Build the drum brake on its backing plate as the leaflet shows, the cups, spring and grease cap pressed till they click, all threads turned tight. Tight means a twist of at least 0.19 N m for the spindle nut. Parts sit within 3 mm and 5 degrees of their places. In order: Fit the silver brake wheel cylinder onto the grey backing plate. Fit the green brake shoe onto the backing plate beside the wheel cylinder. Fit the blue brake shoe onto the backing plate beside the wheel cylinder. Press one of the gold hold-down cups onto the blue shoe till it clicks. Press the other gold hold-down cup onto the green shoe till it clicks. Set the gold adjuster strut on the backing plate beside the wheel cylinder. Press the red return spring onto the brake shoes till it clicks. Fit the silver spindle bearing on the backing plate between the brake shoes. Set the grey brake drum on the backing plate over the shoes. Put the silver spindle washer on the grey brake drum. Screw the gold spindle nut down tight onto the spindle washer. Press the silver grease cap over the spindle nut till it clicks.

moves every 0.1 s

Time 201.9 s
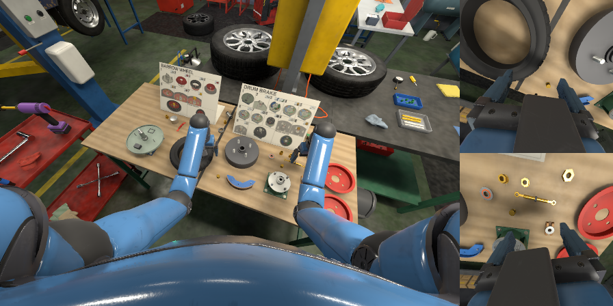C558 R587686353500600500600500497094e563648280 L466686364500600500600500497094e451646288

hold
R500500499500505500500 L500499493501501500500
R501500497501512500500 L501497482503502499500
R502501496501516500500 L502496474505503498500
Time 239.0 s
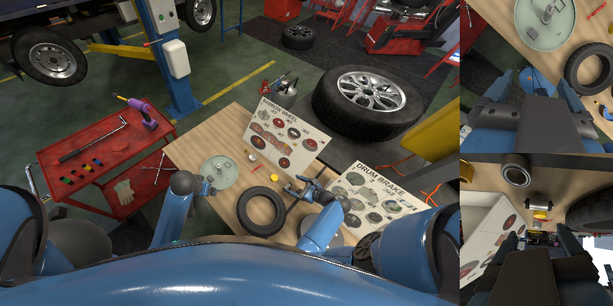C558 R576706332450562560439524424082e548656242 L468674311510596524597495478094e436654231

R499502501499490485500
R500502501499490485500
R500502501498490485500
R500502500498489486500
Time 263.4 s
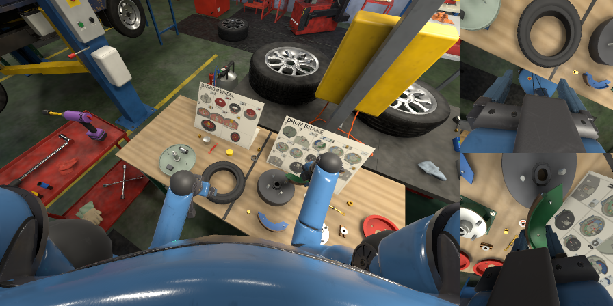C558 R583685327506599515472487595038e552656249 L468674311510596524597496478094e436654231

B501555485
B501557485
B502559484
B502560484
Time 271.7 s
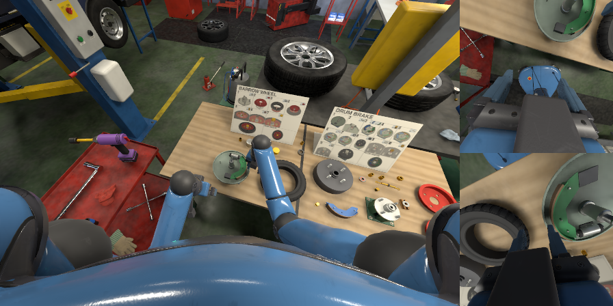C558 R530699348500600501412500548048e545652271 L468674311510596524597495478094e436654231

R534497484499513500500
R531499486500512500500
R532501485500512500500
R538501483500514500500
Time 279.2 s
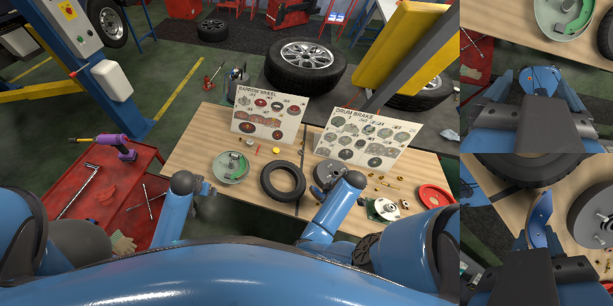C558 R608703313502600502550497586038e557656251 L468674311510596524597496478094e436654231

R465491520502508500500
R468492519502507500500
R465492521502508500500
R461491524503509500500
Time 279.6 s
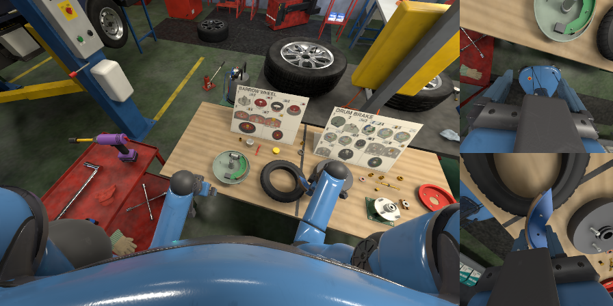C558 R592699322503600504561495579038e554656250 L468674311510596524597496478094e436654231

R465492523503508500500
R470493521503507501500
R470494522503508501500
R467494523503508501500
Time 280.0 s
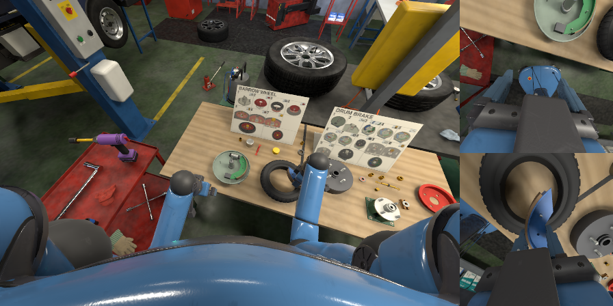C558 R578697331504600508570492571038e553656252 L468674311510596524597496478094e436654231

R469493522503508501500
R471493521503507500500
R470494521503507501500
R467493522503508501500
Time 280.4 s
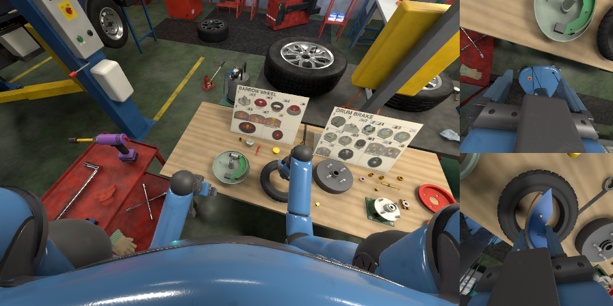C558 R564694341504599512578489562038e552655256 L468674311510596524597496478094e436654231

R467493521502508501500
R467493520502508502500
R462492521502509502500
R456490523502510502500
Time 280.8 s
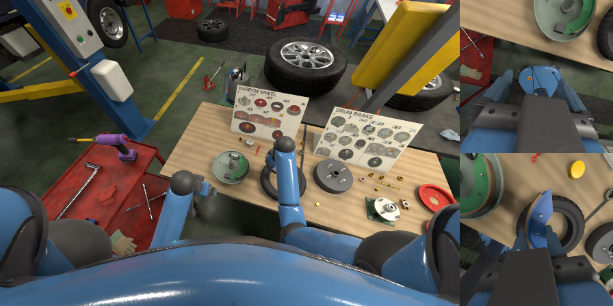C558 R548691351504599514586489550038e550654264 L468674311510596524597496478094e436654231

R452490523501510503500
R451490521500510503500
R454490518500509503500
R457490515499509503500
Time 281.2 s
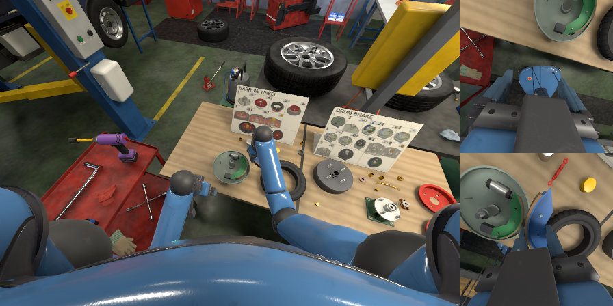C558 R527687359502599514593493537038e544651275 L468674311510596524597496478094e436654230

R462491512499508503500
R465492510499507502500
R460493509498509502500
R455493509497510503500
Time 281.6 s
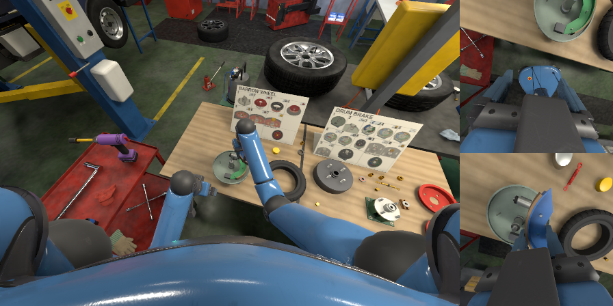C558 R509684364501599510597497524038e537646284 L468674311510596524597496478094e436654231

R458494508497510503500
R464496506497510502500
R463500504497511502500
R461504503497513502500
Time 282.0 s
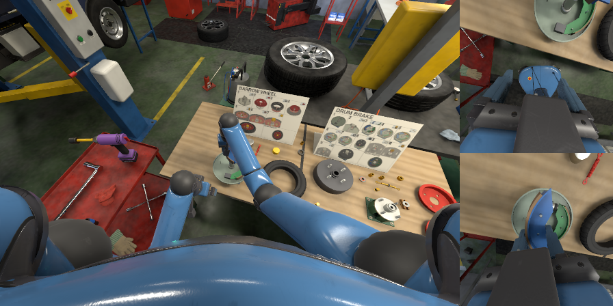C558 R492684366499600505600501507038e528640291 L468674311510596524597496478094e436654230

R466509501497515502500
R474515500497515501500
R483523498497516500500
R489528497498517500500
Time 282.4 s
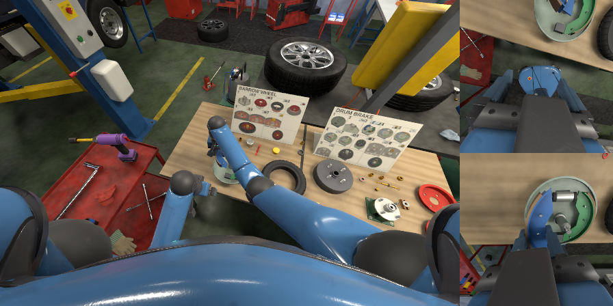C558 R482693366499600500598501483038e522634296 L468674311510596524597495478094e437654231

R495526497499514500500
R499518498500510500500
R501509499500505500500
R501503499
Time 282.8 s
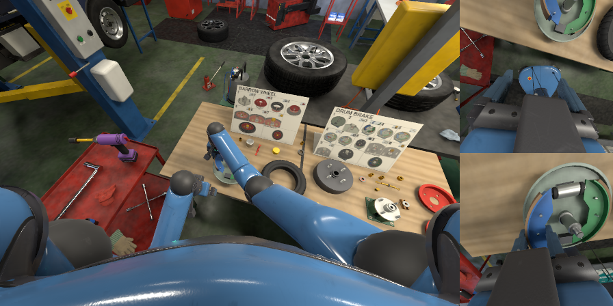C558 R481700365500600500595500470038e521634296 L468674311510596524597495478094e436654231

hold
hold
R502504499500500499500
R504509498501501499500
R503513498
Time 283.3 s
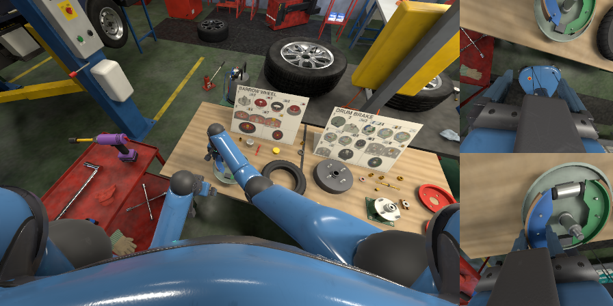C558 R482702365500600500595500470038e521634296 L468674311510596524597495478094e436654231

R501514499
R500512500
R500509500
R499506500
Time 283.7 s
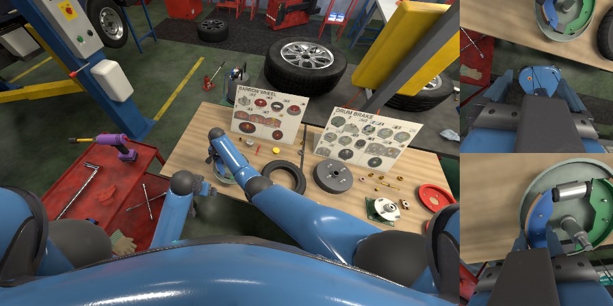C558 R482708365500600501595500470038e521634296 L468674311510596524597495478094e436654231

R498503500
R499502500
R499503500
R499505500
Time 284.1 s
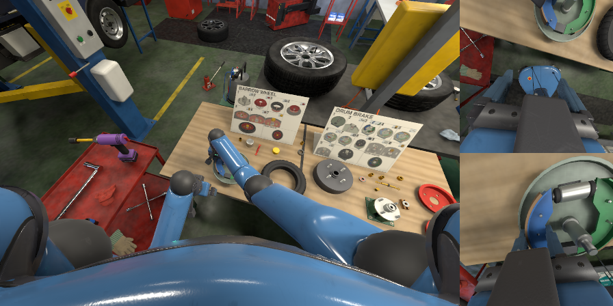C558 R481710365500600501595500470038e520633297 L468674311510596524597496478094e436654231

R499505500
R500503500
R501501499
hold
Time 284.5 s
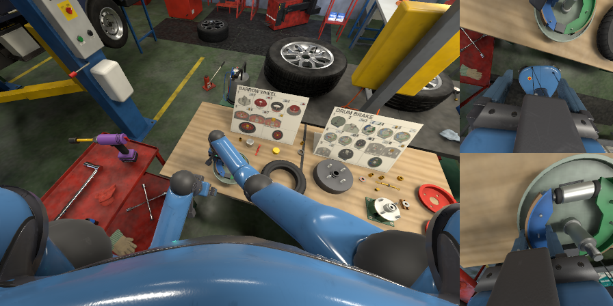C558 R482711365500600501595500470038e520633297 L468674311510596524597495478094e436654231

R501500500
hold
hold
hold
R500500500500500500510
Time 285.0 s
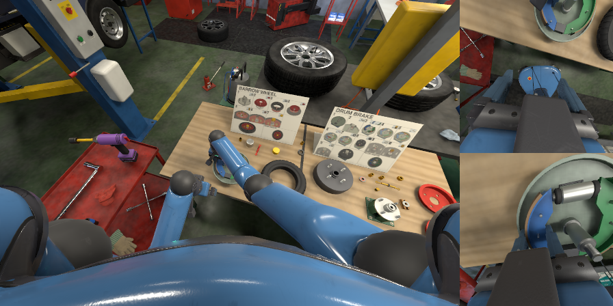C558 R482711365500600501595500470038e520632298 L468674311510596524597495478094e436654231

R500500500500500500507
hold
hold
hold
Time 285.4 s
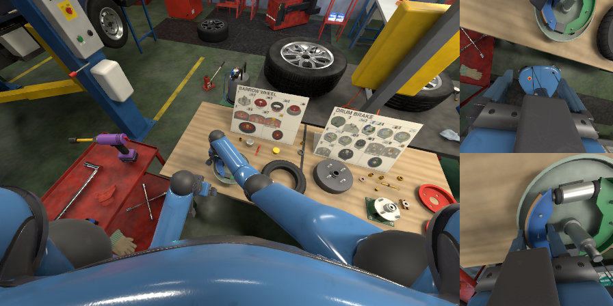C558 R482712365500600500595500470045e520632298 L468674311510596524597495478094e436654231

hold
R500494499
R500483499
R504474505501499499500
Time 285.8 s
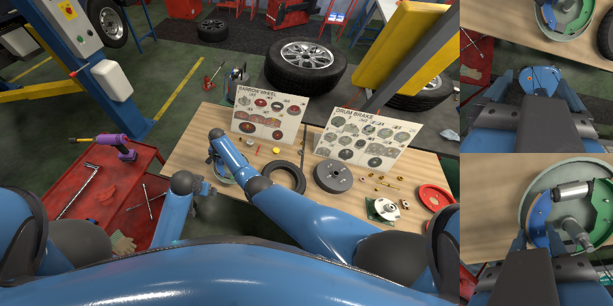C558 R482707365500600501595500470045e521634296 L468674311510596524597495478094e436654231

R509470516503497499500
R519471522504495500494
R530477520503495500500
R535485512502495499500
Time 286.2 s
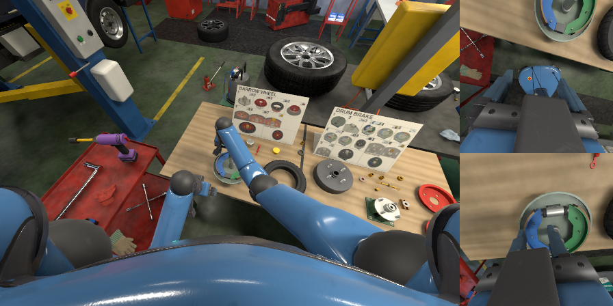C558 R492695373501600506597501476044e525634298 L468674311510596524597495478094e437654231

R533490503501496499500
R535492493500497500500
R541492487499497500500
R542494483
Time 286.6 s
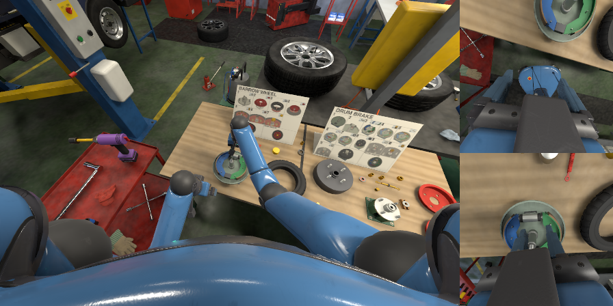C558 R509692370500600506598501481039e533640293 L468674311510596524597495478094e436654231

R536497483499498499500
R533499483499498499500
R533499482499498500500
R532500481
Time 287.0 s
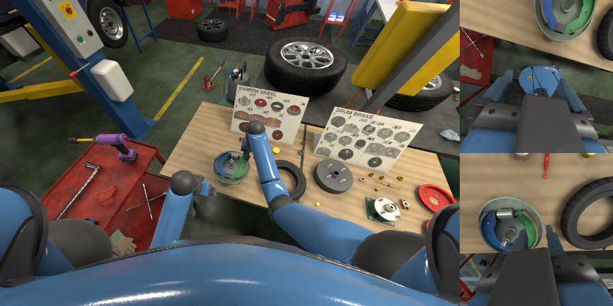C558 R524691362500600505599501484039e541647284 L468674311510596524597495478094e436654231

R529501481499499499500
R530502480499498499500
R534502477
R535503475499498500500
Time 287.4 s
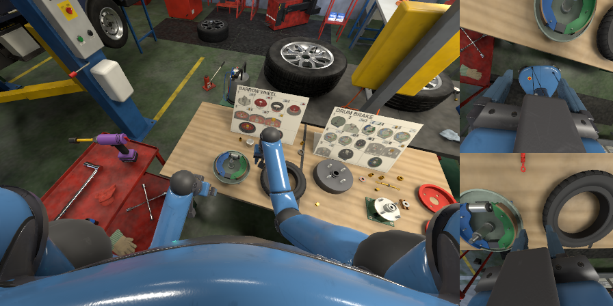C558 R538692353500600504599500486039e547651275 L468674311510596524597495478094e436654231

R533504475
R531505476500499499500
R530505477500499499500
R528505478500498500500
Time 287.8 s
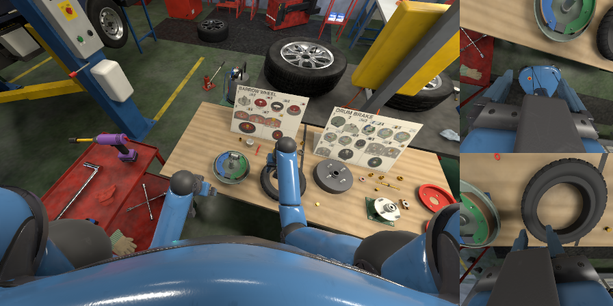C558 R552694343500600504599500489039e550654264 L468674311510596524597495478094e436654231

R527506479
R528507478499499499500
R530508477500498499500
R529508478
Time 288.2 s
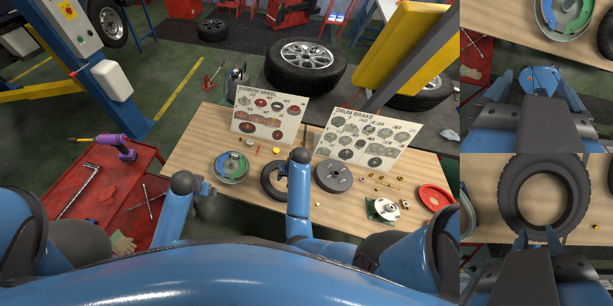C558 R564697333500600505600500492039e552656254 L468674311510596524597495478094e436654231

R526507479500499500500
R527508480500498499500
R531510478499498499500
R531511479
